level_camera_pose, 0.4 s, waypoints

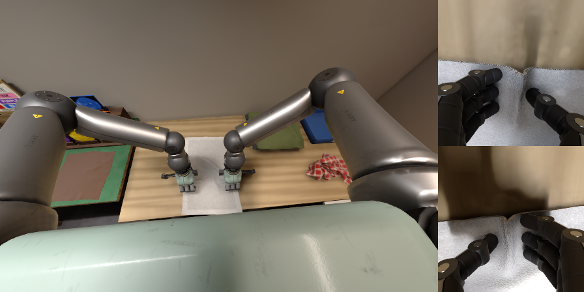R 58 703 230, 1 100 -4, 8 -4 -100, 27, tips 0 -25 145, 23 20 147, 0 20 147, -23 21 146. L -145 703 222, 0 100 -4, -8 4 100, 31, tips 0 27 145, 23 -19 147, 0 -22 146, -23 -21 147. Base. Head -5 58. Camera 1483, 0 85 53, 100 0 0
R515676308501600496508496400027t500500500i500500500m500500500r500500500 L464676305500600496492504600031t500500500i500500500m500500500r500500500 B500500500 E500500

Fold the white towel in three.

R515677307501600496508496400014t500507500i500492500m500492500r500492500 L464677305500600495492505600020t500495500i500508500m500506500r500507500
